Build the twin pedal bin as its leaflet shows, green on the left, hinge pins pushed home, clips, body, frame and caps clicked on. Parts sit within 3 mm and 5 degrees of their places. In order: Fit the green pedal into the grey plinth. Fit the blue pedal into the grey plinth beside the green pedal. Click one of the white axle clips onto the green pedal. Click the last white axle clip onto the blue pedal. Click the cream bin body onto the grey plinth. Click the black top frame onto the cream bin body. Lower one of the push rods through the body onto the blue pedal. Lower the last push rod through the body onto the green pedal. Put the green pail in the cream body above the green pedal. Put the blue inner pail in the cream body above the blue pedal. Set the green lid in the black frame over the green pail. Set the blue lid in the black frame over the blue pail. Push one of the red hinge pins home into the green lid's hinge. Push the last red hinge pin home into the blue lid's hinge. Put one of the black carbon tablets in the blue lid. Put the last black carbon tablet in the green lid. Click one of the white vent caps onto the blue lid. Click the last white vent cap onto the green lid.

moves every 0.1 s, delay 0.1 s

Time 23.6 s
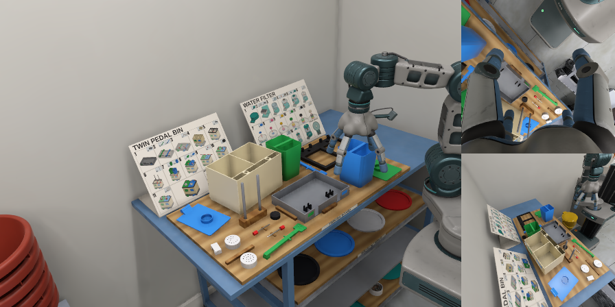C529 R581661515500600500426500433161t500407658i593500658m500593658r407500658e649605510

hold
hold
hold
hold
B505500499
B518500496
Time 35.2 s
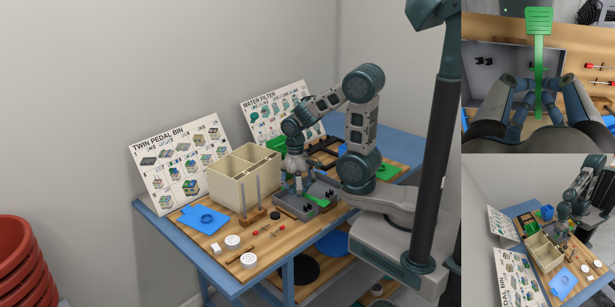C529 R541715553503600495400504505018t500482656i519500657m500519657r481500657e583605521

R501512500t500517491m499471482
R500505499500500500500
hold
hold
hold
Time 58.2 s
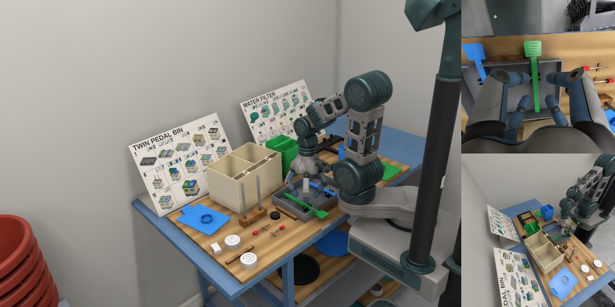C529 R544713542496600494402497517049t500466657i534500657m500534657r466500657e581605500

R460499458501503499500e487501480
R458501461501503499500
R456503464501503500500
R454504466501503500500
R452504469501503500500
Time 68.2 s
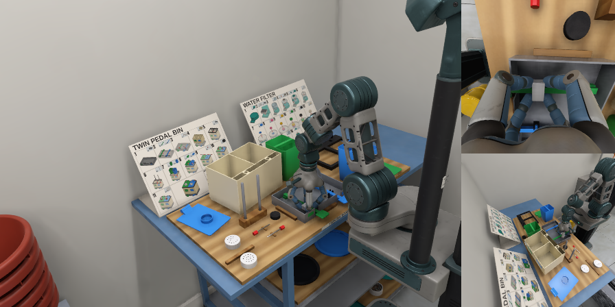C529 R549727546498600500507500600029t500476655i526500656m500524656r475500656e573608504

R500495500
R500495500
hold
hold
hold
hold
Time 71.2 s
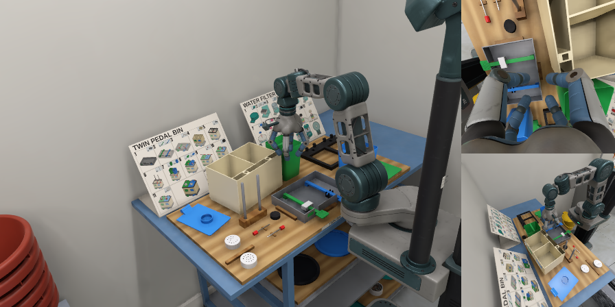C529 R534685582500600500529500596050t500466657i534500657m500534657r466500657e569609520

R480496551500509500500
R480500552500509501500
R480501552501510501500e483525550
R480501552501510500500i501500500
R479502551501509500500
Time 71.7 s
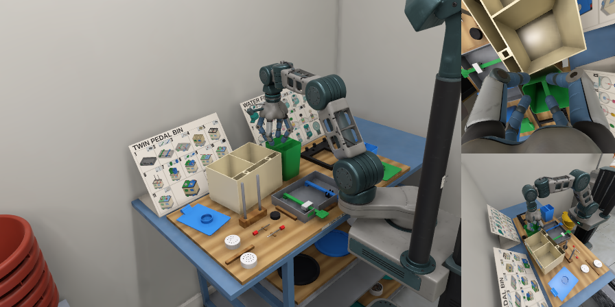C529 R523684607500600499545500589050t500466657i534500657m500535657r466500657e559620546

R481504548501508501500
R484506543501508501500
R487506533501506501500e490536539
R491507525501504500500
R494505513
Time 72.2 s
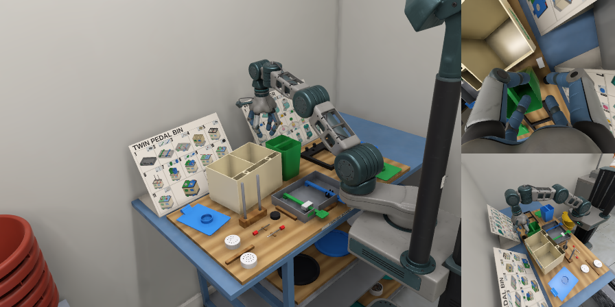C529 R515686627501600500555500584050t500466657i535500657m500535657r466500657e554637568

R498503505500501501500
hold
hold
hold
hold
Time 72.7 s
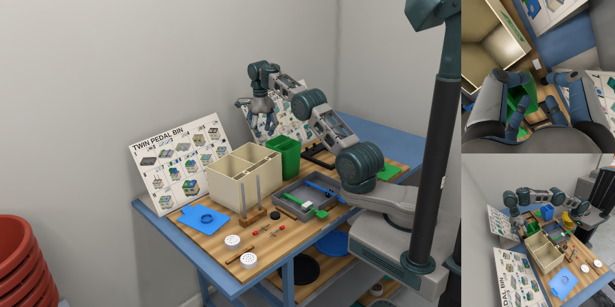C529 R515687628500600500556500583050t500466657i535500657m500535657r466500657e554638569

hold
R506496495500496500500t500505500i496500500m500495500r505500500
R513492490500491500500
R519493484500487500500t500505500i496500500r505500500
R522498483500485500500t500504500i496500500m500496500r504500500
R524502482500484499500t500502499i497500499m500497499r504500499e516472473
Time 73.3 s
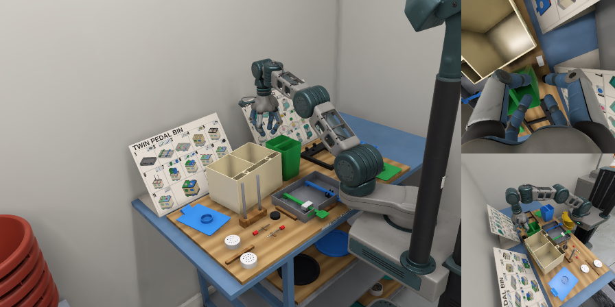C529 R521685623500600500544500590041t500471657i531500657m500530657r471500657e556630560

R525502481500483500500t500510496i485500494m500485494r515500494
R525502482500485500500t500504499i495500498m500495498r506500498
R520503483500486499500t500509497i487500495m500487495r514500494
R515504487500489499500t500495502i506500503m500506503r492500503
R512504491499492500500t500495502
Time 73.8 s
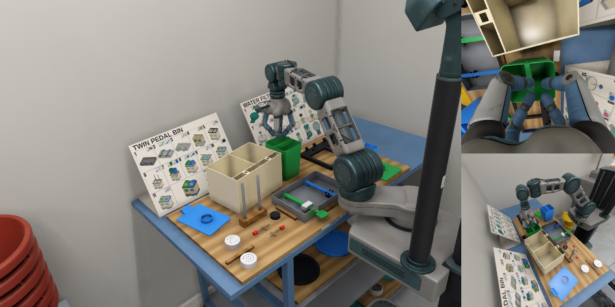C529 R531686615500600501520499598024t500478655i521500654m500521654r481500654e563621550

R507502496i508500504m500509504
Rr495500502
R500500500500500499500
hold
hold
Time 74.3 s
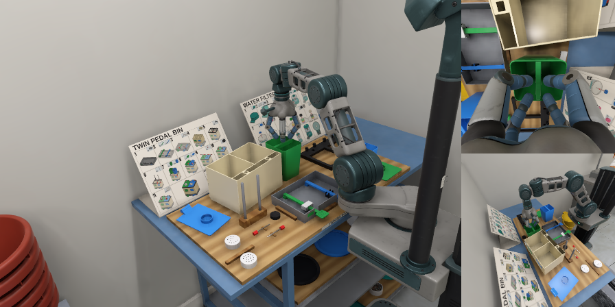C529 R535687613500600500512500599035t500473657i527500657m500527657r473500657e564619547

hold
hold
R499511500
R499521499
R499523500
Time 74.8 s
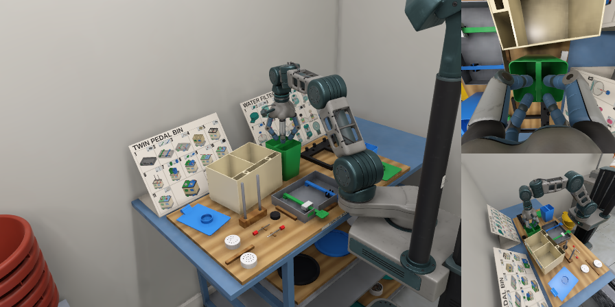C529 R534691613500600500512500599035t500473657i527500657m500527657r473500657e564620547

R500517500
R501509500
hold
R500500500
Rt500504500i496500500m500495500r505500500
hold
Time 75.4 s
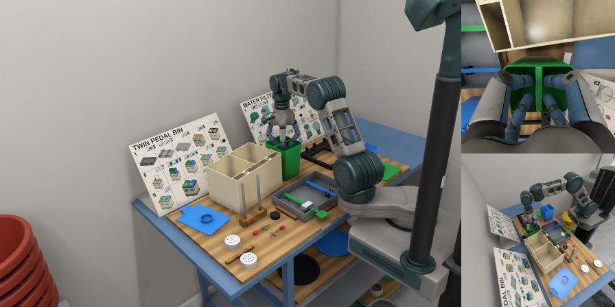C529 R535696613500600500513500599035t500473657i527500657m500527657r473500657e563620548

Rt500504500i495500500r505500500
Rt500504500i495500500m500495500r505500500
Rt500504500i496500500m500495500r505500500
Rt500504500i495500500m500495500r505500500
Rt500505500i499500500m500499500r505500500
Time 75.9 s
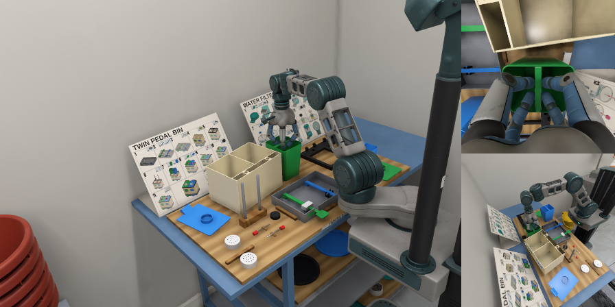C529 R534696613500600500513500599023t500479657i521500657m500521658r479500658e563620548

Rt500503498i494500497m500493497r506500497
Rt500510494i482500490m500482490r517500490
Rt500516490i472500483m500471482r526500483
Ri475500485m500474484r525500485
Rt500510495i481500490m500480489r518500490
hold
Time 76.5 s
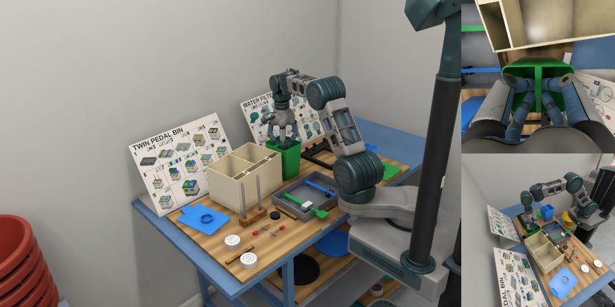C529 R535696613500600500513500599017t500483656i518500656m500519657r483500656e563620548

hold
R501493498
R502487495
R506486488
R510491482500499500500
R510499482t500512494i478500488m500477487r521500488
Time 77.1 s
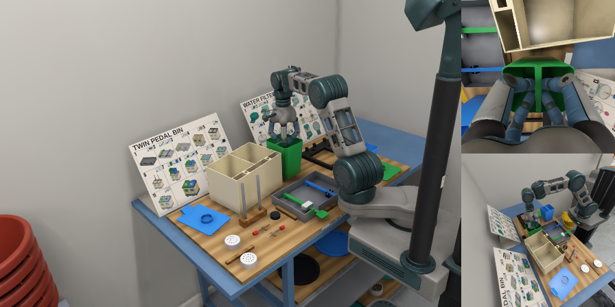C529 R537692609500600501512499599017t500483656i518500656m500519657r483500656e565617543

R507505486500499500500t500514493i476500486m500474485r524500486
R503505494t500516492i473501484m500472483r526501484
hold
R500500500
hold
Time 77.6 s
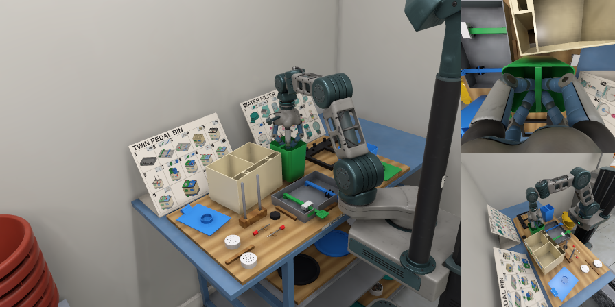C529 R539693605500600501511499599016t500483656i518500656m500518657r483500656e566615539

hold
R500503500
R500506500501500500500
R500508500
R500508500t500512494i480501489m500478488r520501488
Rt500504498i493500497m500492497r507500497
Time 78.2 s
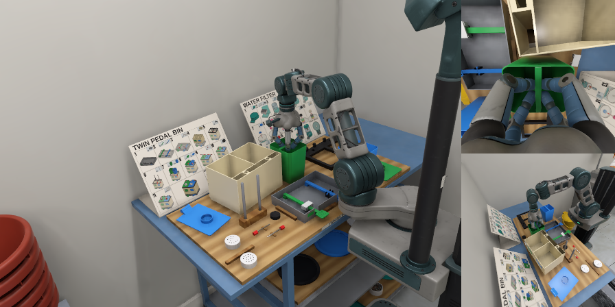C529 R538696605500600501511499599016t500483656i518500656m500518657r483500656e566616539

Rt500499500i501500500m500501500r499500500
Rt500497500i503500500m500503500r497500500
Rt500497500i503500500m500503500r497500500
hold
Rm500501500
hold
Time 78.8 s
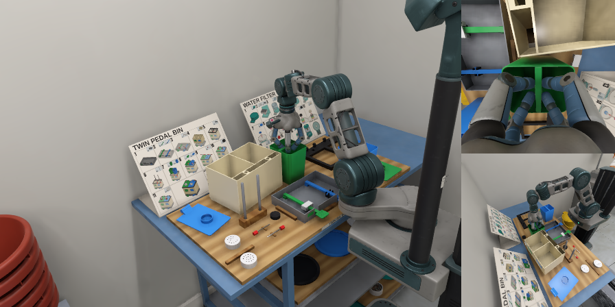C529 R538697605500600501511499599024t500479656i522500657m500522657r479500657e566616539

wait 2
R500487500
R500475501500502500500t500495500i505500500m500506500r493500500
R495472505500510501500t500487501i513500500m500512500r486500500
R490477510499519501500t500487501m500512500
R485487514499527500500m500509500
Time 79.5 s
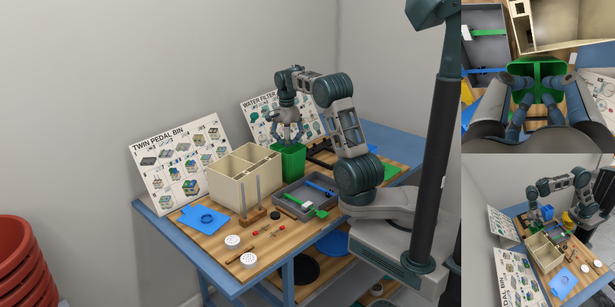C529 R537688606499600502520499598039t500471657i529500657m500529657r471500657e566615541

R483496515499531500500
R482500515500533500500t500498500r498500500
R483500516500533500500
R483500516500533501500
R483500516500533501500e490519520
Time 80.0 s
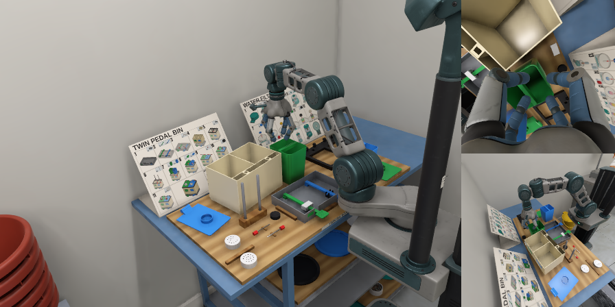C529 R528685614500600500570500572052t500464657i535500657m500535657r465500657e561622551

R482501516500533500500e488521519
R482503515500532500500
R482507516500532500500e493513521
R483511516500533501500e496513522
R484520516500532501500e495517521
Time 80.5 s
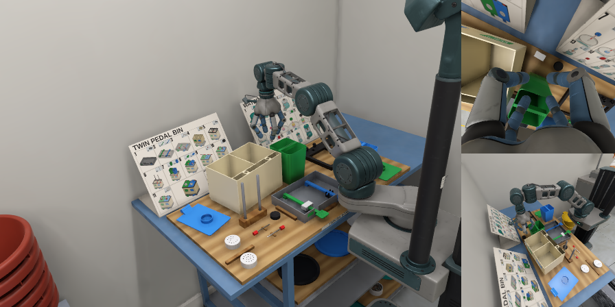C529 R520687621500600500597500526052t500464657i535500657m500535657r465500657e556629559

R484530515500529501500e495522518
R489539511499519503500e506509519
R496543505497508505500
R501544501496502507500
R501543499496500508500
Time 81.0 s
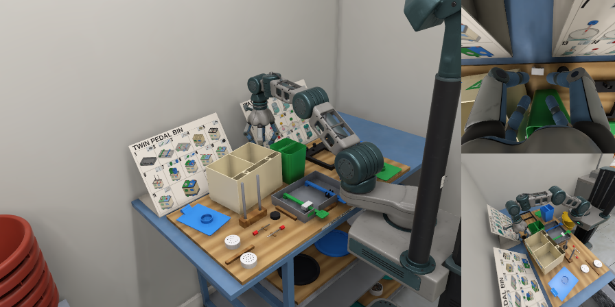C529 R514705627497600497599503485053t500464657i535500657m500536657r465500657e557636571

R500537498496500506500
R502527500497500505500
R501516500
R500506500
hold
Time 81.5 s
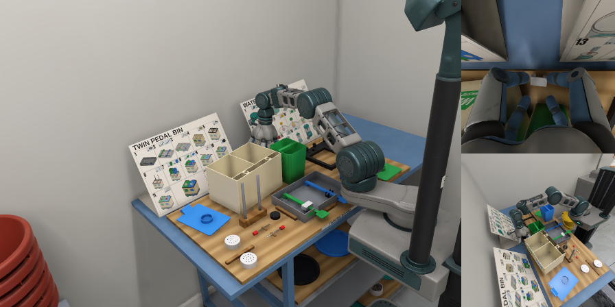C529 R513719627489599492598510484053t500464657i535500657m500536657r465500657e559639574

hold
hold
R500500500
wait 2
R500511500
R500521500500499500500
R500523500
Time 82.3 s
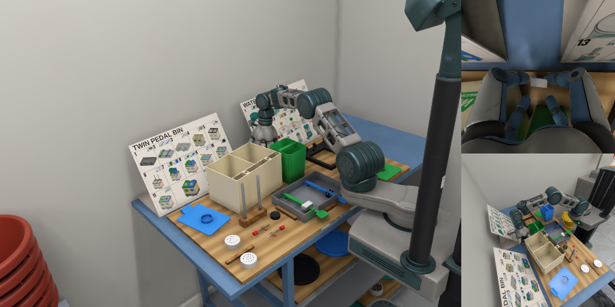C529 R513722627489599492598510485053t500464657i535500657m500536657r465500657e559641575

R500517500
R500509500
hold
hold
Rt500504500i497500500m500496500r504500500
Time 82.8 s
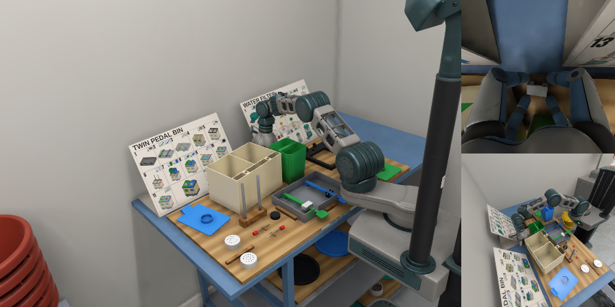C529 R513728627489599492598510485052t500464657i535500657m500535657r465500657e558642575

hold
Rt500504500
Rt500504500i497500500m500496500r504500500
Rt500504500i497500500m500496500r504500500
Rt500504500i497500500m500496500
Rt500504500i497500500m500496500r504500500
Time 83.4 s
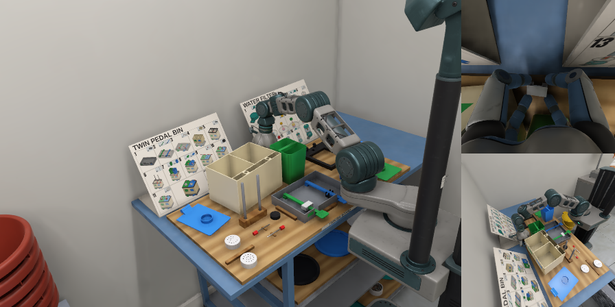C529 R513728627489599492598510485040t500471657i531500657m500530657r471500657e558642575

Rt500502500i497500500m500496500r504500500
Rt500499500i497500501m500501500r499500500
Rt500504499i496500499m500494498r505500498
Rt500514494i483500492m500481491r519500491
Rt500522489i472500484m500469483r531500483
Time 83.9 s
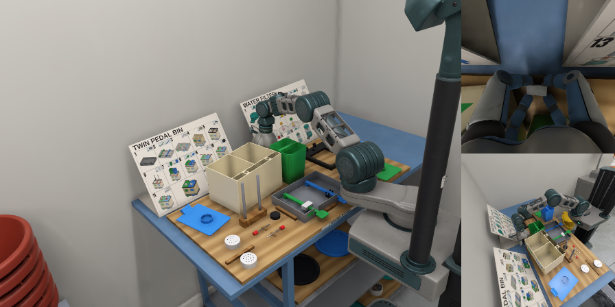C529 R513728627489599492598510485038t500472657i528500657m500528657r472500657e558642575

Rt500517492i477500488m500475488r525500488
hold
Ri478500489m500476488r524500488
Ri477500488m500475487r525500487
Rt500517492r526500486
Ri476500487m500474486
R500494500i475500486m500473485r527500485
R500484500501500499500t500518491i474500486m500472485r528500485
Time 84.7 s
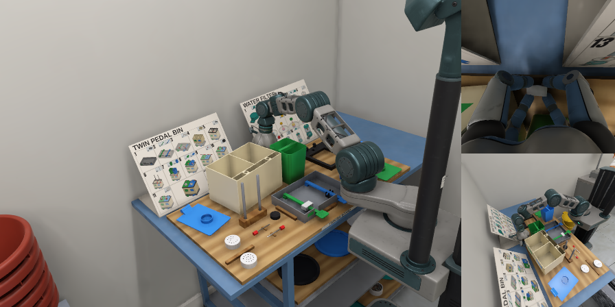C529 R513728627489599492598510485031t500475656i525500656m500525656r475500656e558642575

R500471500502500498500m500472484r529500484
R500460499502500496500t500519491i473500485m500471484
R500451499503500495500t500520490i471500483m500469482r531500482
R500446499503500495500t500522489i469500482m500467481r533500481
R503445495503499495500e498488487
